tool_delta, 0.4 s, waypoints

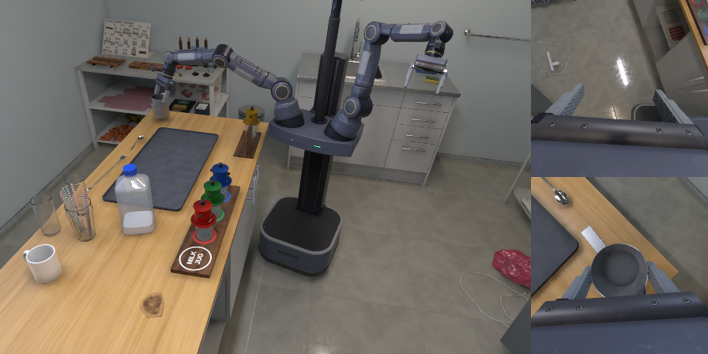R -526 865 1956, -31 91 -28, -66 0 75, 83. L 643 522 1417, -26 83 -49, -88 1 48, 110. Base. Camera 992, 3 57 82, 100 -6 0

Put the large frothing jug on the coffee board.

R498353468509500482495 L500500500 B500500500
